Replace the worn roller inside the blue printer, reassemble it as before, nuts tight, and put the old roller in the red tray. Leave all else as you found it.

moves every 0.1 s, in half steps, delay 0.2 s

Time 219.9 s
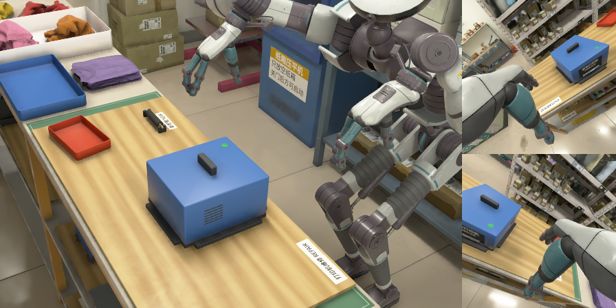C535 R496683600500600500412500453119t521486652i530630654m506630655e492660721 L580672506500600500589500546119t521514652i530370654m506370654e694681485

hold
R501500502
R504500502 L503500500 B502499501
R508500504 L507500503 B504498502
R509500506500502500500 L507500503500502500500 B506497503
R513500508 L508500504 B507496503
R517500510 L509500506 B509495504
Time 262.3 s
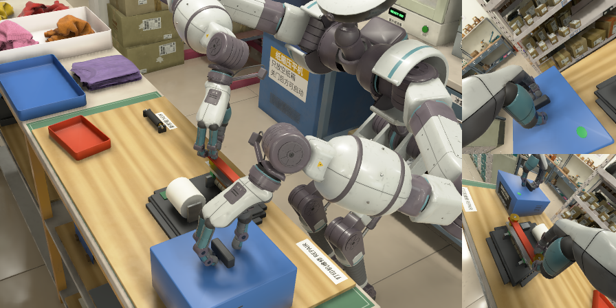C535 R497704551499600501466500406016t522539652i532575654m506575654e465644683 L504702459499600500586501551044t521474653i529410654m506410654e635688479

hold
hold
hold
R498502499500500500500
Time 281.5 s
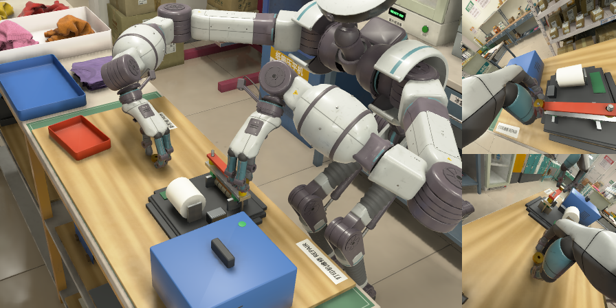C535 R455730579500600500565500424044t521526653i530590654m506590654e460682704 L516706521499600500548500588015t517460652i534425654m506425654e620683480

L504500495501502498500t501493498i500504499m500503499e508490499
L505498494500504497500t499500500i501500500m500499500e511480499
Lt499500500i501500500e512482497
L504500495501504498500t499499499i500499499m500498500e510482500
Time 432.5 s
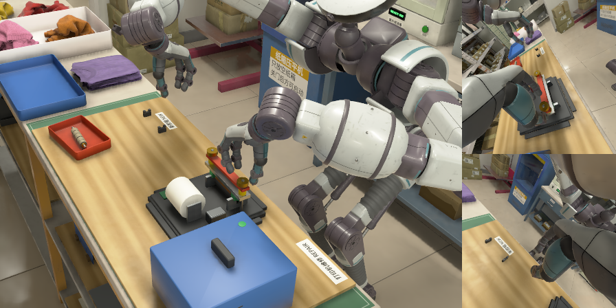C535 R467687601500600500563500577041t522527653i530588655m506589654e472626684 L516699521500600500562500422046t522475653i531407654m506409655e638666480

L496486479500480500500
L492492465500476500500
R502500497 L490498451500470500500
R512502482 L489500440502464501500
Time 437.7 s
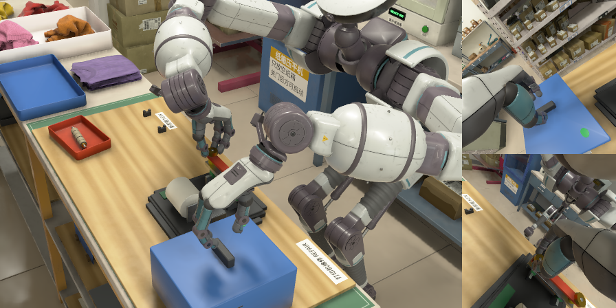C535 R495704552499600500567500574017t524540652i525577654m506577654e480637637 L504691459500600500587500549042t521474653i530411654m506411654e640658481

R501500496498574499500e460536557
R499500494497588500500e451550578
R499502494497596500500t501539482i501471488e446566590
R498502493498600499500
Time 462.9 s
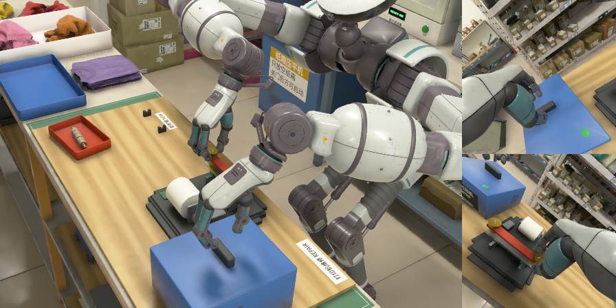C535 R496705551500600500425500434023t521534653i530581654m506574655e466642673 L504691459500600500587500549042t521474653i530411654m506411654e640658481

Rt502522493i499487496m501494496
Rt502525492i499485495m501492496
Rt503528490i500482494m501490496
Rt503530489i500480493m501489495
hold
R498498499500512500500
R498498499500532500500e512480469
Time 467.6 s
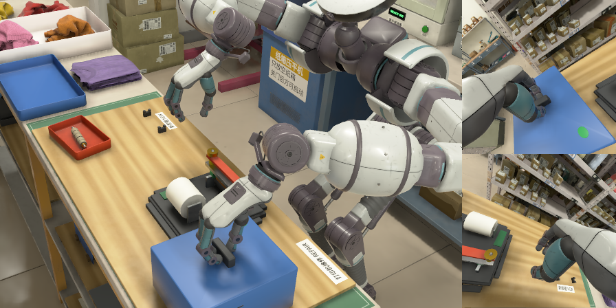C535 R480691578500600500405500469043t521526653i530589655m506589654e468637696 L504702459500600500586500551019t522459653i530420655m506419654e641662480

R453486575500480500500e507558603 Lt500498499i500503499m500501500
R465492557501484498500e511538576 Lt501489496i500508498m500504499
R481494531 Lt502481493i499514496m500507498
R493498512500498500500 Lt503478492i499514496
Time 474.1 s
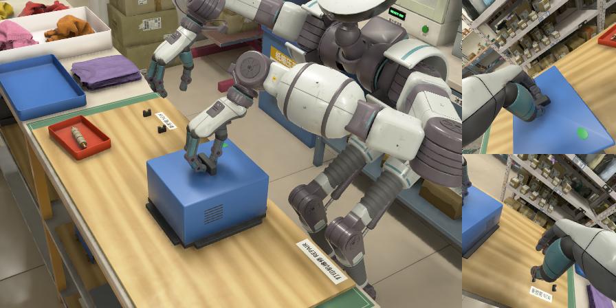C535 R467687601500600500413500450043t521526653i530589655m506589654e470650728 L494699531500600500586500552016t521457653i530421654m506421654e615656483

L500496500t500514500i500490500m500491501
L500482500t500516500i500488500m500489500
L500462500i500492500
L504434495i500497500m500497500
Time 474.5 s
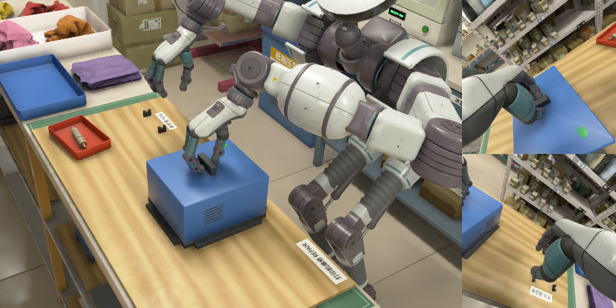C535 R467687601500600500413500450043t521526653i530589655m506589654e470650728 L494699531500600500586500550032t521466653i530414654m506413654e616656483

L509414489i500501500e507464508
L517410475m500502500e522466505
L523418465t501500500e529474502
L521438463m500501500e527482501
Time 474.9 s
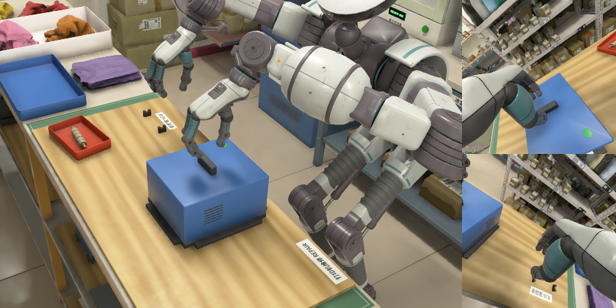C535 R466687601500600500413500450043t521526653i530589655m506589654e470650728 L495684529500600500587500550045t521474653i530409654m506408654e616652484

L514458473
L508480486
hold
hold
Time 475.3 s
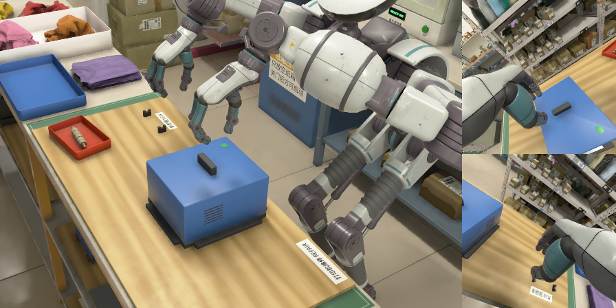C535 R467687601500600500413500450043t521526653i530589655m506589654e470650728 L499672523500600500587500550044t521475653i530410654m506410654e622647484

hold
hold
hold
hold
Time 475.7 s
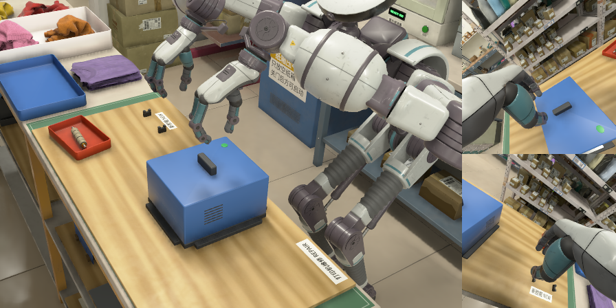C535 R467687601500600500413500450043t521526653i530589655m506589654e470650728 L499672522500600500586500550044t521475653i530410654m506410654e622647484

hold
hold
hold
hold
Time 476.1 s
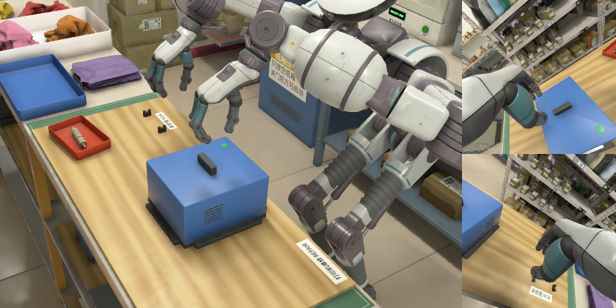C535 R467687601500600500413500450043t521526653i530589655m506589654e470650728 L499672522500600500586500550044t521475653i530410654m506410654e622647484

hold
hold
hold
hold
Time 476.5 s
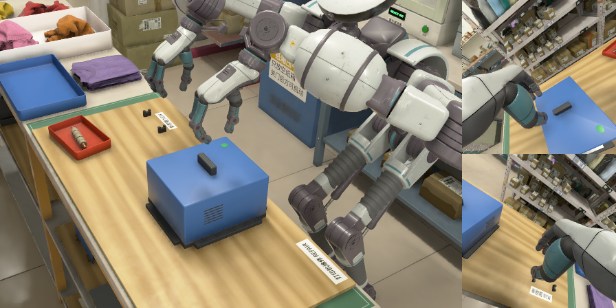C535 R467687601500600500413500450043t521526653i530589655m506589654e470650728 L499672522500600500586500550044t521475653i530410654m506410654e622647484

done
